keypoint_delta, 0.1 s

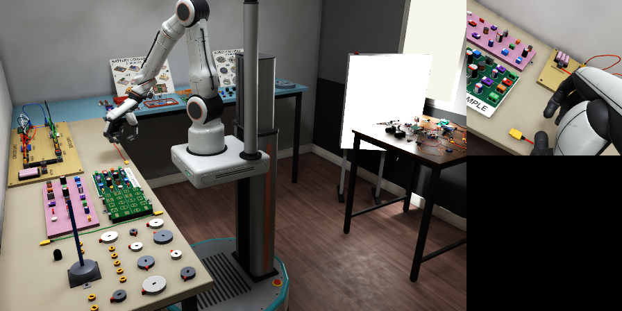R -489 580 1535, 3 99 -13, -89 -3 -46, 14, tips 24 42 155, 24 92 157, 9 62 105, -14 57 93, -30 56 84. Base. Camera 1516, -1 39 92, 100 2 0

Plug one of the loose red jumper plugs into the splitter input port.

R501520496496499498504500502t500501500i500500500m500500500r500500500l500500500 B500500500
